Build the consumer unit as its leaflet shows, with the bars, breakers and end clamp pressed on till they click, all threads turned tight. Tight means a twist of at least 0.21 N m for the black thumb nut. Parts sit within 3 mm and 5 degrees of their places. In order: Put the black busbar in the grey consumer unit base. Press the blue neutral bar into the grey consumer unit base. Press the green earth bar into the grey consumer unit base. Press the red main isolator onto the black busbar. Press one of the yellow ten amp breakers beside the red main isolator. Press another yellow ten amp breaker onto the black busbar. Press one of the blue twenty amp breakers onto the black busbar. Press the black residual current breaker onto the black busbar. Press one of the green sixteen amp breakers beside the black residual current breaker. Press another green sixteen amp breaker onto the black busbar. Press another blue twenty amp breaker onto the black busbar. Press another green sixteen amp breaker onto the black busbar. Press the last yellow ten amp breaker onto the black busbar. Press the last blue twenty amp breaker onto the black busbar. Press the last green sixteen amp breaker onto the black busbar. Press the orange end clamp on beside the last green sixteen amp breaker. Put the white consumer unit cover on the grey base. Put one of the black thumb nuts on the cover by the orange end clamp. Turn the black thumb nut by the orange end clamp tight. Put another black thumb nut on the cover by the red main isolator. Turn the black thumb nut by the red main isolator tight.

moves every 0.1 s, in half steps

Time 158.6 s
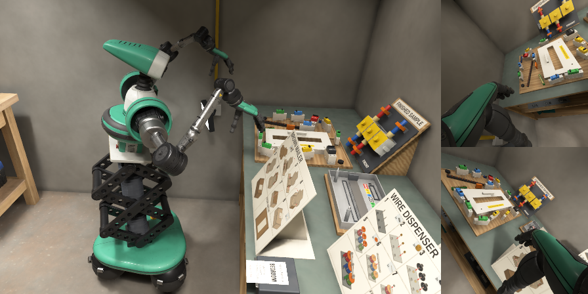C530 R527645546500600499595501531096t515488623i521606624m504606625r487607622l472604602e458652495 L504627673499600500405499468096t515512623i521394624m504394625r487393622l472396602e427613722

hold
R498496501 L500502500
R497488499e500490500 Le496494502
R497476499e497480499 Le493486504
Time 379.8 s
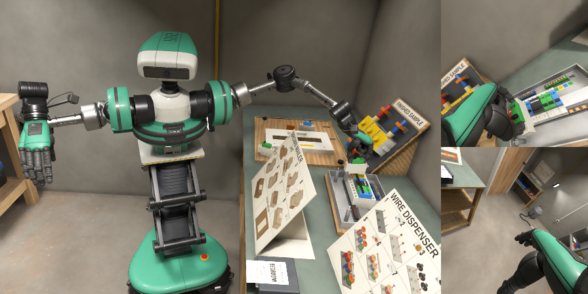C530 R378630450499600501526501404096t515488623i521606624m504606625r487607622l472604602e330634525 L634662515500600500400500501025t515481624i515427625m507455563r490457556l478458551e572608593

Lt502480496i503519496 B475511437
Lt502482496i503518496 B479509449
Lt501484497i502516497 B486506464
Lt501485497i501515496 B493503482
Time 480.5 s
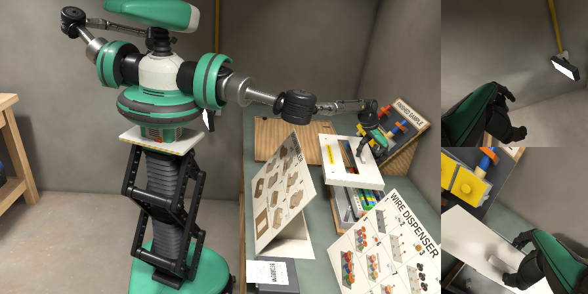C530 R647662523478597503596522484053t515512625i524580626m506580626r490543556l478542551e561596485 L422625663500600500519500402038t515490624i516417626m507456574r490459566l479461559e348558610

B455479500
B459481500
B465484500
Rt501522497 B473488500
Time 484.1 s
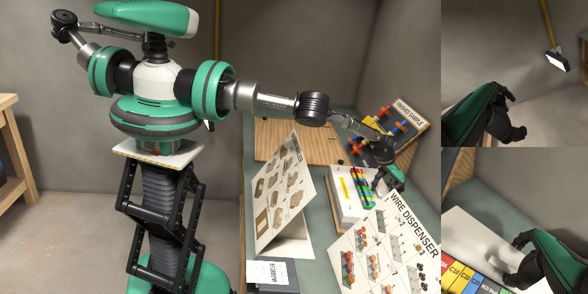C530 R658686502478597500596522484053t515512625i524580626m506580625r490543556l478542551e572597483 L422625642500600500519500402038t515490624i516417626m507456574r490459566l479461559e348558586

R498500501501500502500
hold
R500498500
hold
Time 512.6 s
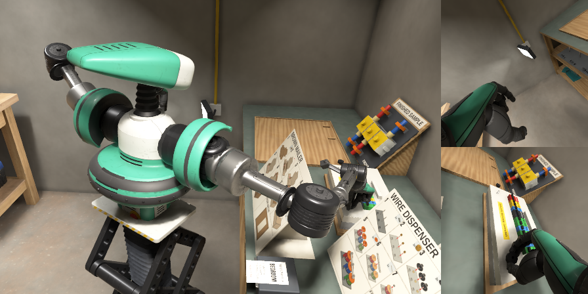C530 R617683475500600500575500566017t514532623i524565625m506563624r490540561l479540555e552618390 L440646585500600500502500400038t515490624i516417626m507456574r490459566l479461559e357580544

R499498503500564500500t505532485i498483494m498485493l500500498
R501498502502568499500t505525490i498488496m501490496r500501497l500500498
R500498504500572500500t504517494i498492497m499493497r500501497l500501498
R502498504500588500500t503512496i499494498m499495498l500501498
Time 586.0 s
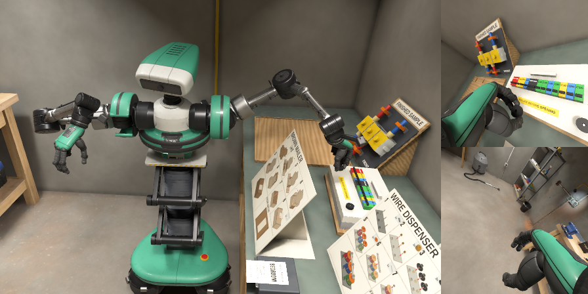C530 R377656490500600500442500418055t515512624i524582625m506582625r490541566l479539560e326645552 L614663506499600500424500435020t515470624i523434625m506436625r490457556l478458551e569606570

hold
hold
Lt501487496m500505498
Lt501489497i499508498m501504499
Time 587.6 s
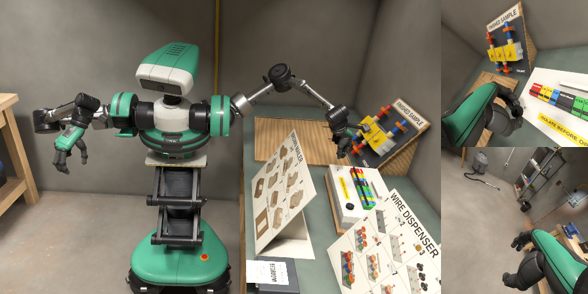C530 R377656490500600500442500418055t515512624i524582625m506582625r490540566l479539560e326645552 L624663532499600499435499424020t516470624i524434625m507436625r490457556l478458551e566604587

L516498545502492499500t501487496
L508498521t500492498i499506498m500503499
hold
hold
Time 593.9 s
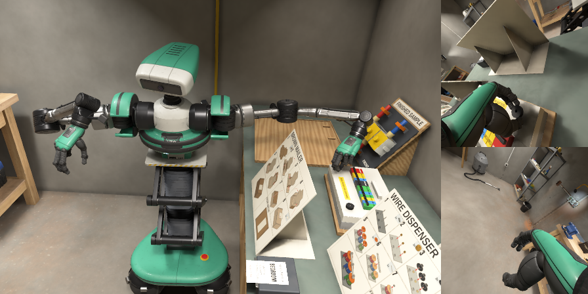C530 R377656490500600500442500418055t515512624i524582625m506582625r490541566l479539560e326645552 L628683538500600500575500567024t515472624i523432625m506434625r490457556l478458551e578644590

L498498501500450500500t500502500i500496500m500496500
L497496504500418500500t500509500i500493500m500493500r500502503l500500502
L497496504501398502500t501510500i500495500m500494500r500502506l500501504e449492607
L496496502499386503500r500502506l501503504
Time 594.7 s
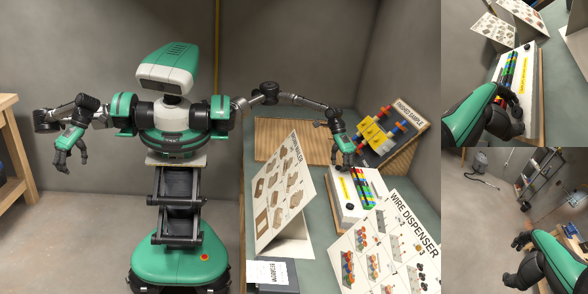C530 R377656490500600500442500418055t515512624i524582625m506582625r490541566l479539560e326645552 L628682539500600501451499587040t515481624i523426626m506426625r490460563l479460558e561634620

L499498498500404500500r500500502
L497500499498410501500r500500502l500500501
L496500497498410501500e494438470
L498500496498406501500e514486475
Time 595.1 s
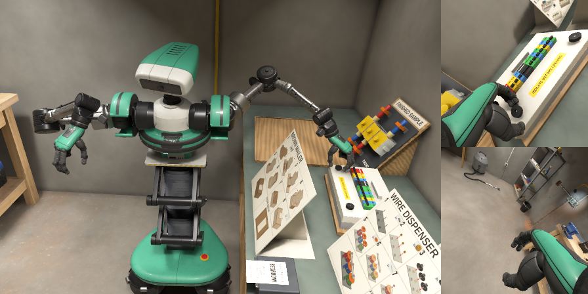C530 R376656490500600500442500418055t515512624i524582625m506582625r490541566l479539560e326645552 L627682538500600501409499541040t515481624i523426626m506426625r490460566l478461559e556615617

L501500497500400500500e530500462
L504498498500392500500
L502500499501386502500
L502500499501384502500
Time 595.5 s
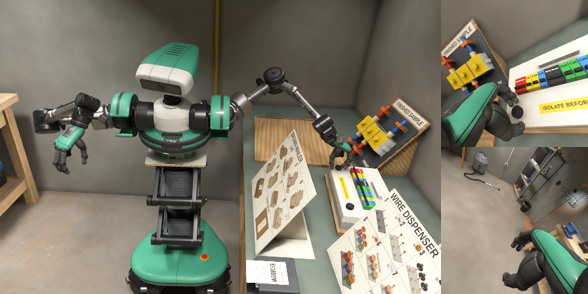C530 R377656490500600500442500418055t515512624i524582625m506582625r490541566l479539560e326645552 L628682538500600500405500467040t515481624i523426626m506426625r490460566l478460559e563614606

L500502500502384504500
L500504500502384504500e548522408
L501504502500382504500
L501504502500382504500e531520408
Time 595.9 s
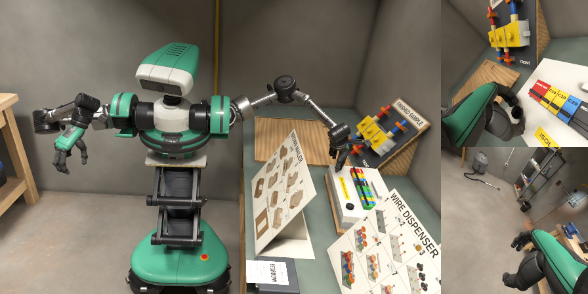C530 R377656490500600500442500418055t515512624i524582625m506582625r490541566l479539560e326645552 L628682538500600499459499409040t515481624i523426626m506426625r490460566l478460559e573618589

L501502502502388504500e518502408
L501502502501402502500e508492415
L500502500501426502500e503496436
L500508500500460500500e499496462
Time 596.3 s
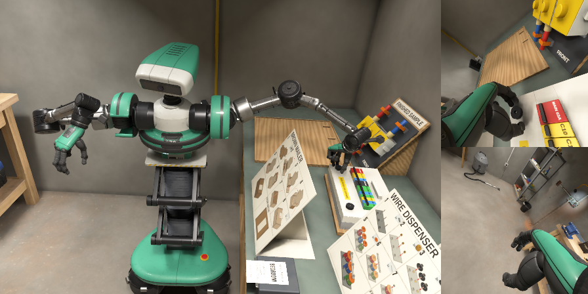C530 R377656490500600500442500418055t515512624i524582625m506582625r490541566l479539560e326645552 L628683538500600500519500402040t515481624i523426626m506426625r490460566l478460559e575618572

L500510500e497492481
L501508502e496492493
L501508502e497494495
Lm500499500e499498498
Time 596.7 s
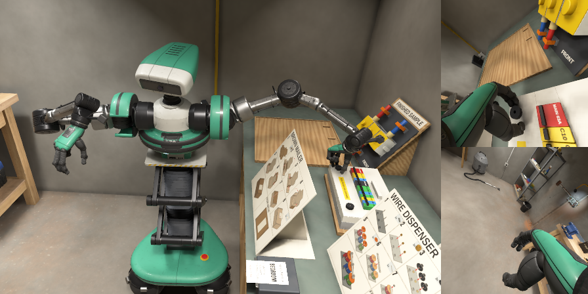C530 R376656490500600500442500418055t515512624i524582625m506582625r490541566l479539560e326645552 L628684538501600500522500402039t515481624i523427625m506427625r490460566l478460559e574616569

Li501499500
hold
Li501498500
L500504500t500495500i500503500m500504500
L499496498t500490500i500509500m500509500e496492497
L498490496t501490499i499504500m500504500e495488494
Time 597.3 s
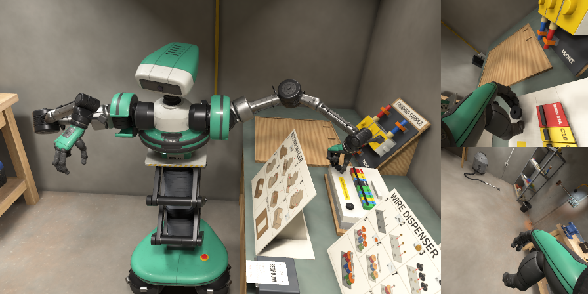C530 R377656490500600500442500418055t515512624i524582625m506582625r490541566l479539560e326645552 L628684538501600500522500402032t515477624i524429625m506430625r490460566l478460559e574615569

Lt502473492i498513497m499512496r500500498l501500498e495490496
L497494499500512500500t505458479i497521492m499521490r500500497
L499498503500540500500t506454473i497526490m499524488l501500497e485468510
L499498503500570500500m499522489r500500497
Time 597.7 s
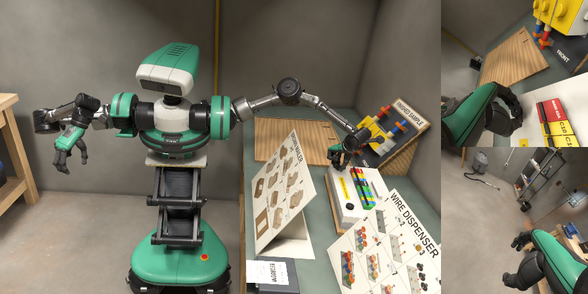C530 R377656490500600500442500418055t515512624i524582625m506582625r490541566l479539560e326645552 L628683537500600500511500401018t517468623i523435624m506435624r490460563l479460557e572612569

L497498504499592498500t505457475r500500497l500500498
L497498504499602498500t503460478i499522492m500520491l500500498e470458565
L500498504499606498500t501465482i499520493m504512495r500500497l500500498
L500498504499610498500t499471487i499516495m504507497l500499498
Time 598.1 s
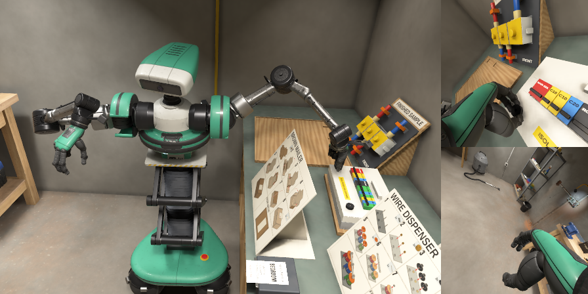C530 R376656490500600500442500418055t515512624i524582625m506582625r490541566l479539560e326645552 L627683538500600500454500411015t518467623i524434625m503439623r491460560l479460555e566603580

L501498502499614498500t498478492i497512497m502506498r500499497l500499498
L503498501499618498500t498485495i498509498m502504499l500499498e461492596
L503498501499618498500t498490497i498506498m502502499l500499498
L500500500499614498500t499494498i499504499m501501500r499499499
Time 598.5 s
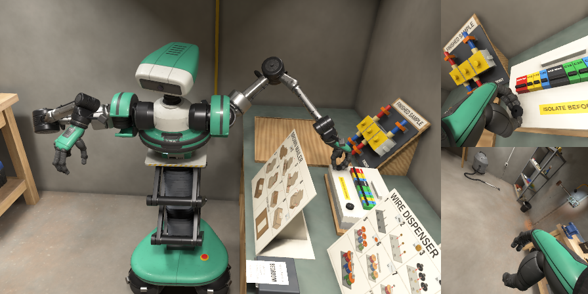C530 R377656490500600500442500418055t515512624i524582625m506582625r490541566l479539560e326645552 L627683538499600500402499481019t514469624i524435625m506436624r491459557l479459552e558600599

L500500500499604498500t500494498i499503499m501500500r499499499l500499499
L499498498499596498500t501490497i498506498m501503499r499499499
L500498500499590498500t502483495i498510497m500507498r500499500e499586577
L502498499499590498500t503477491i498513496m500511496r500499500e515630578
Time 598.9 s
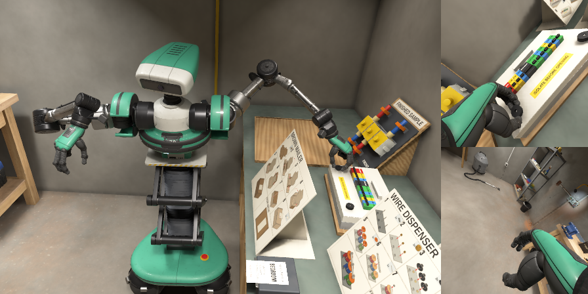C530 R377656490500600500442500418055t515512624i524582625m506582625r490541566l479539560e326645552 L627683539500600501412499548019t514469623i524434625m506435624r490458556l478458551e555610614

L499498498499592498500t503480493i498511496m500508497r500499499
L499498498499596498500e525618523
L499496498499600498500t504478492i497512496m501509497
L500496496499606498500t503482494i497511497m501507498
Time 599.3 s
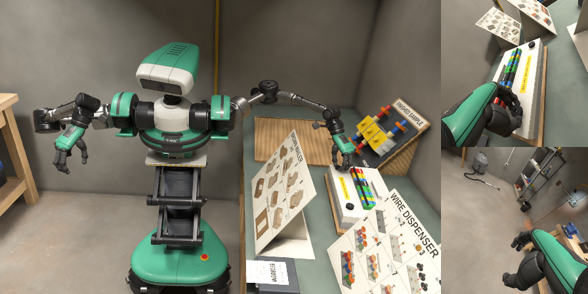C530 R377656490500600500442500418055t515512624i524582625m506582625r490541566l479539560e326645552 L628683539500600500459500591018t514468623i524435625m505436624r490457556l478458551e561635620

L500496496499614498500t504479492i497512496m501508497
L500496496501618497500
L500498496501618497500t503480493i498511497
L500498496499608498500m500506498
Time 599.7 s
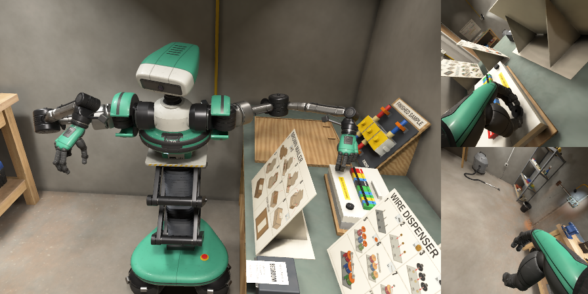C530 R377656490500600500442500418055t515512624i524582625m506582625r490541566l479539560e326645552 L628683539500600500537500593018t516469624i524435625m506437624r490457556l478458551e572644605

L498496496500594500500t501481494
L498498496502560499500t501482494i498510497m500505498
L498498496502526499500t500484495m501504499
L497498499502506499500t500485495i498509497m501503499
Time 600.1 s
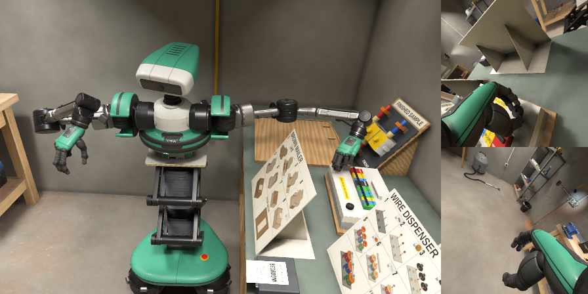C530 R377656490500600500442500418055t515512624i524582625m506582625r490541566l479539560e326645552 L629683538500600499574501568018t517469624i524435625m505437624r490457556l478458551e578643591

L497498499t500486495i498508497m501502499
Lt500488497i498507498
Lt500495499i499503500m500501500
Lt501500500i500499500m500500501
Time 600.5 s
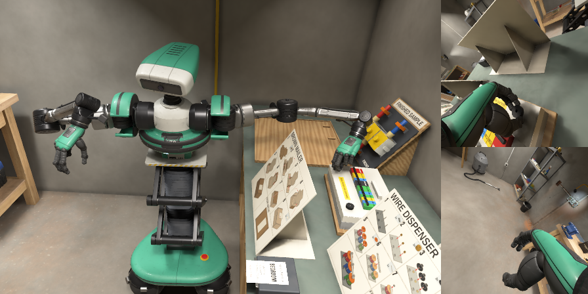C530 R377656490500600500442500418055t515512624i524582625m506582625r490541566l479539560e326645552 L628683538500600499574501567020t516470624i524435625m506437624r490457556l478458551e578643591

Lt500501500i500499500m500499500
Lt500501500i500498500m500497500
Lt500501500i500497500m500497500
L500500500t500503500i500495500m500495500r500500501
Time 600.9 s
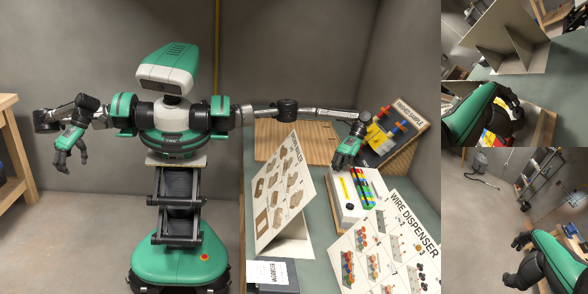C530 R377656490500600500442500418055t515512624i524582625m506582625r490541566l479539560e326645552 L628683538500600500574500567026t517474624i524432625m506434625r490457556l478458551e578643591

Lt499508500i500493500m500492500r500503503l500500503
Lr500502506l501502505
Lt499505500m500495500r500501504l501503505
Lr500500503l501502504
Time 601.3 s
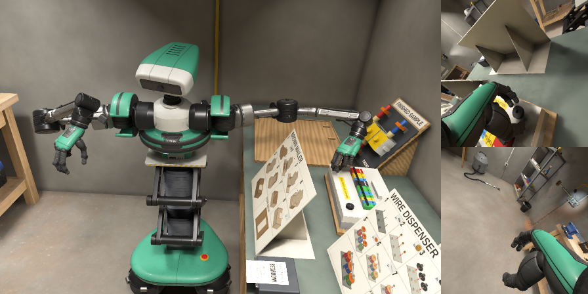C530 R377656490500600500442500418055t515512624i524582625m506582625r490541566l479539560e326645552 L628683538500600500574500567039t516481624i524426625m506427625r490460561l479460555e578643591

Lr500500502l500500503
Lr500500502l500500502
Lr500500502l500500502
L500498500500498500500r500500502
L498498501500474500500r500500502
L499498503501442502500r500500502e475494566
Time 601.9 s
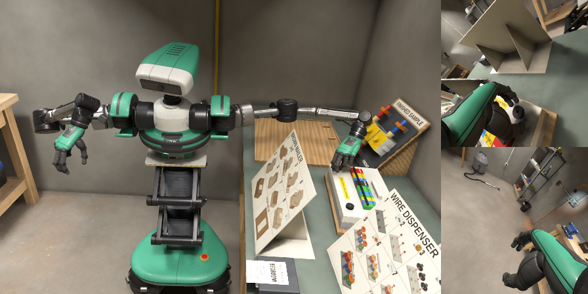C530 R377656490500600500442500418055t515512624i524582625m506582625r490541566l479539560e326645552 L628683538500600500570500571040t515481624i524426625m506426625r490460565l479461559e577643593

L498498505501412502500
L497496504501394502500
L496498502498384501500
L496498502498382501500
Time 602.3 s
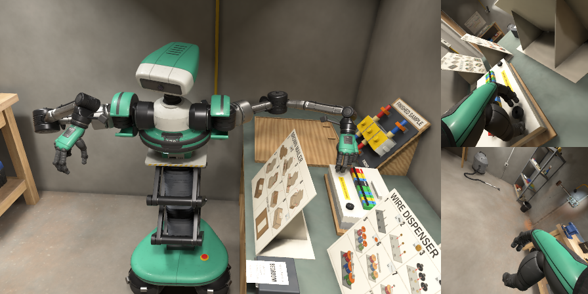C530 R377656490500600500442500418055t515512624i524582625m506582625r490541566l479539560e326645552 L628683539500600501509499600041t515481624i524426625m506426625r490460566l479461559e568641612

L496498500498386501500
L497496499498394501500
L497498499500402500500
L499498498500408500500
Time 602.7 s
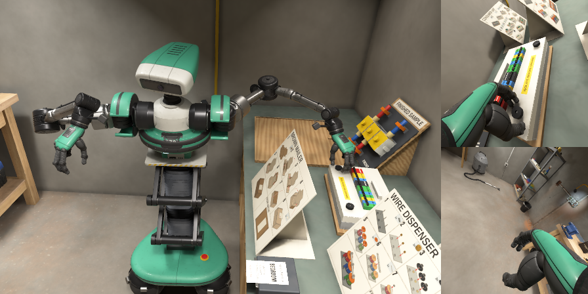C530 R377656490500600500442500418055t515512624i524582625m506582625r490541566l479539560e326645552 L628682539500600501438499579041t515481624i524426625m506426625r490460566l479461559e558624620

L498500496500412500500
L498500496498412501500e492426454
L499500498499408503500e513478464
L502500499499402503500e527498461
